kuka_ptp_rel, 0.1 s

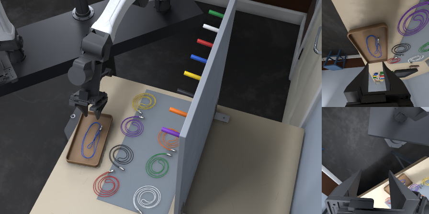R joints -17 2 93 88 91 -20, 270 -382 218, -5 1 -100, -6 100 1, 75. L joints 50 55 47 44 95 5, 450 -144 93, 43 -38 -82, 68 73 2, 38. Camera 1230 -278 1262, -50 25 -83, 44 90 0

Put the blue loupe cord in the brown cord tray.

L: PTP_REL {A1 0.00, A2 -2.58, A3 1.82, A4 0.30, A5 0.00, A6 0.00}
